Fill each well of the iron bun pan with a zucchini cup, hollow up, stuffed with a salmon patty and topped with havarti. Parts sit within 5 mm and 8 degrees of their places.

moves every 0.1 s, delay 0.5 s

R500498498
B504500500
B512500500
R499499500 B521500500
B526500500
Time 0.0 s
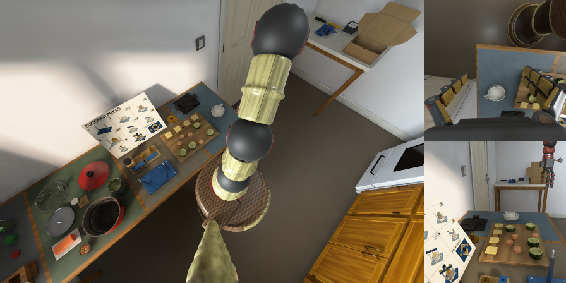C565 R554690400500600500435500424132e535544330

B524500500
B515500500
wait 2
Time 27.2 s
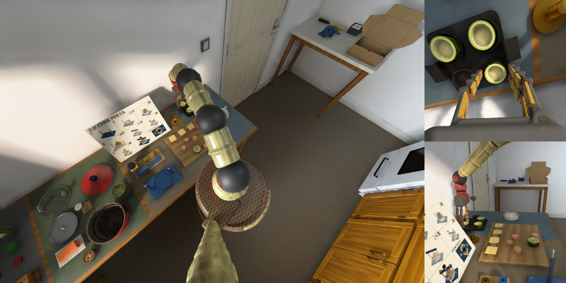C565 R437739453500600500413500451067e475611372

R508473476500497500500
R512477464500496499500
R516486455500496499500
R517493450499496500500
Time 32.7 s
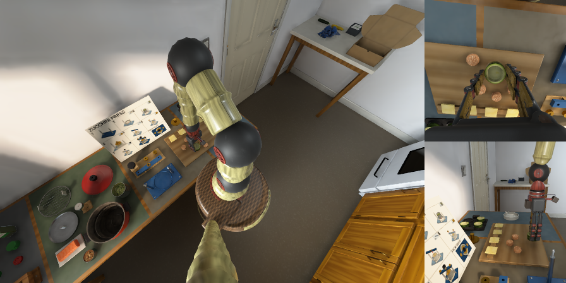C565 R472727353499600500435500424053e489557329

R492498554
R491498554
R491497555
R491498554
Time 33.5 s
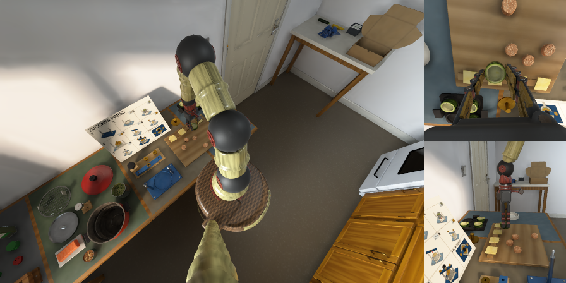C565 R465725396500600499435499424053e488568348

R492498554
R491499553
R490500553
R491502553
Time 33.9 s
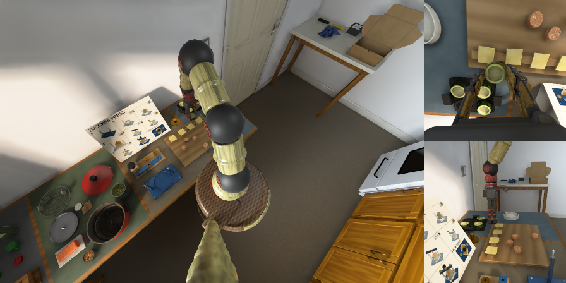C565 R461725421500600499435499424053e487577357

R491504553
R492506548
R493507540
R495506526
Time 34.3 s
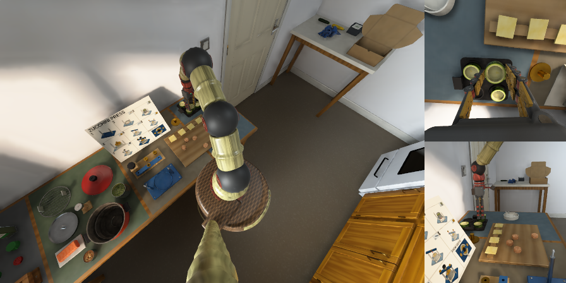C565 R457726444500600499435499424053e486591368

R498503513
R499500504
hold
hold
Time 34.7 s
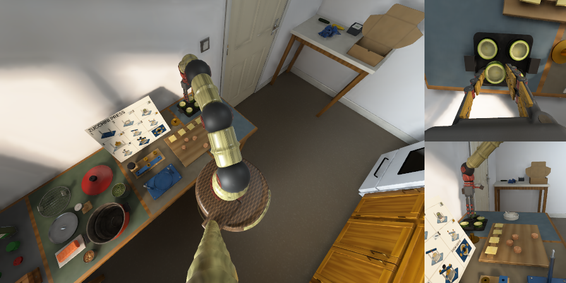C565 R454728462500600499435499424053e485610377

hold
hold
hold
hold
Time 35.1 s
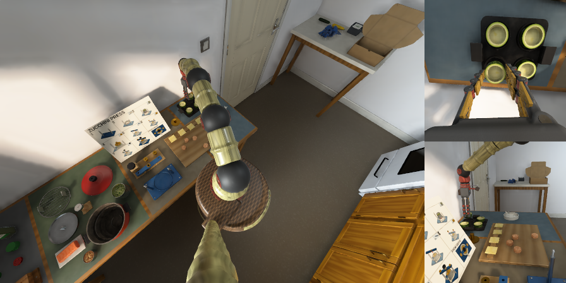C565 R453730469500600500435500424053e485615378

R501499498
R500504497
R500510496
R500513497
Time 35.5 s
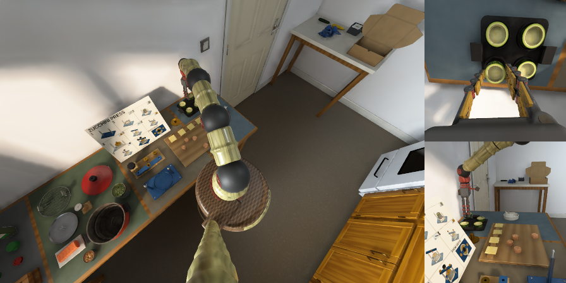C565 R453731469500600500435500424053e485616378

R500512498
R500509498
R500505498501500500514
hold
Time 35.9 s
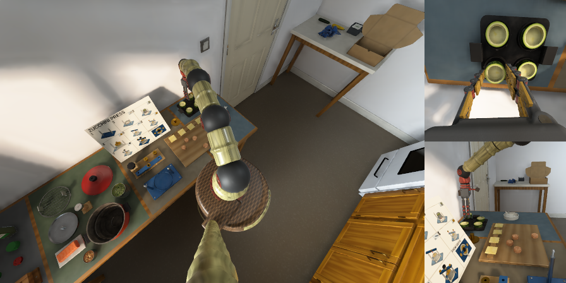C565 R453734468500600500435500424053e484617379

hold
hold
hold
hold
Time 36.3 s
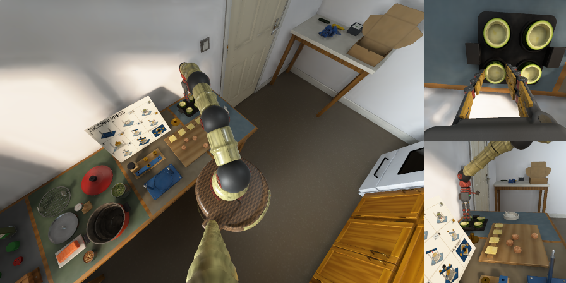C565 R452738468500600500435500424053e484621379

hold
hold
R501496498
R501491498
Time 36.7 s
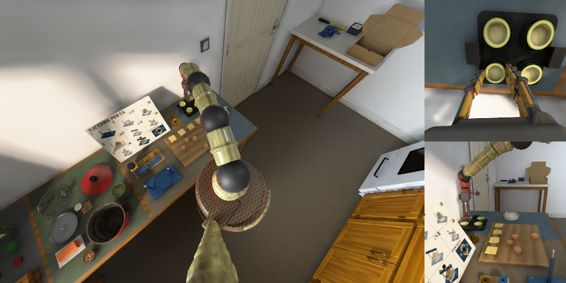C565 R452738468500600500435500424060e484621379

R501484496500499500500
R501476490500498500500
R503473481500497500500
R505474468500497500500
R506481457500496500480
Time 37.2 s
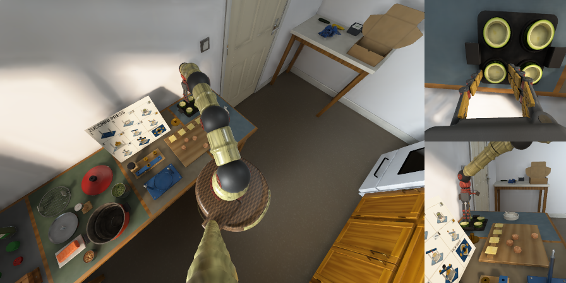C565 R453737468500600500435500424067e484620379

R507489450500495500500
R508495447500495500500
R508499446499495500500
R508499446499495499500
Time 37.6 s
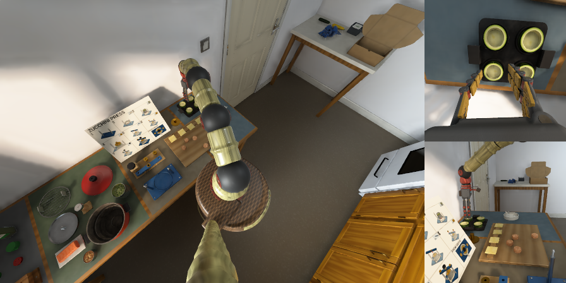C565 R454728461500600501437500422067e485605374

R508499446499495499500
R508498446499495500500
R508498446499495500500
R508498446499495500500
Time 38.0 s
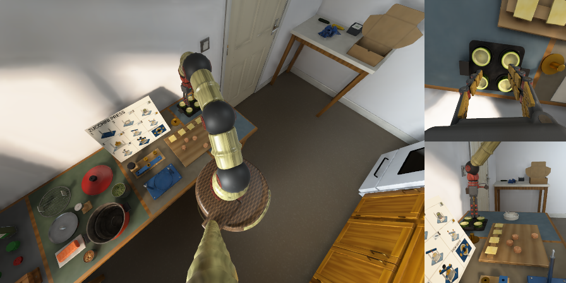C565 R456726444499600502442501418063e486587365

R508499446499495500500
R508499446499495500500
R508500446499495499500
R508501446499495499500
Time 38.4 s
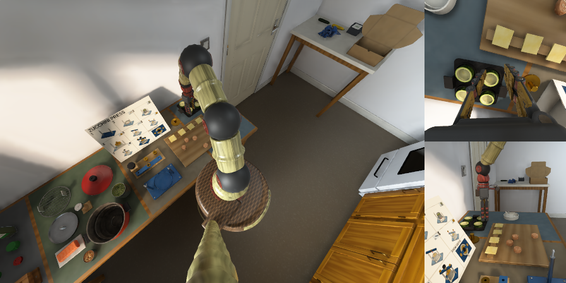C565 R460726419500600501449501414047e487576356

R507503446499495500500
R507504449499495500500
R507504456499495500500
R506504465500496500500
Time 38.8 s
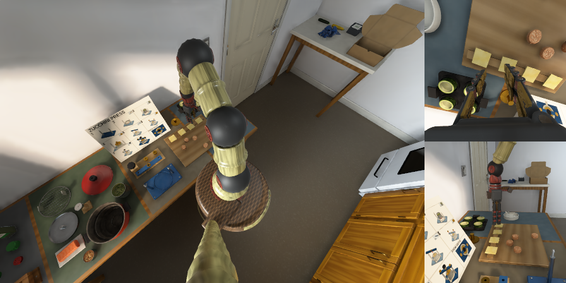C565 R463726401499600501455501411047e488568346

R504503478500497500500
R502502489
R501501496
R501500498
